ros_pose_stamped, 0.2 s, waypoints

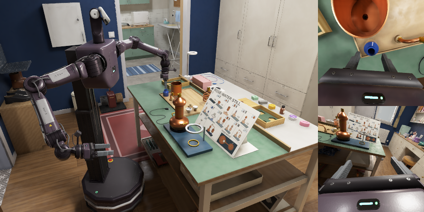R 226 -540 964, 90 40 -18, 44 -84 32, 110. L 426 503 887, 0 0 -100, 12 -99 0, 60. Base. Camera 576 -1394 1634, -10 89 -45, 99 10 -3
right_pose: {position: {x: 0.2261, y: -0.5403, z: 0.9640}, orientation: {x: -0.714, y: -0.282, z: -0.641, w: 0.028}}
right_gripper: {position: 0.1100}
left_pose: {position: {x: 0.4263, y: 0.5030, z: 0.8867}, orientation: {x: 0.998, y: 0.062, z: 0.002, w: 0.001}}
left_gripper: {position: 0.0596}
base: {forward: 0.0000, left: 0.0000, turn_left: 0.000}

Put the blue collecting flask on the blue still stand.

right_pose: {position: {x: 0.2264, y: -0.5402, z: 0.9639}, orientation: {x: -0.713, y: -0.282, z: -0.641, w: 0.028}}
left_pose: {position: {x: 0.4267, y: 0.5017, z: 0.8671}, orientation: {x: 0.998, y: 0.063, z: 0.001, w: 0.001}}
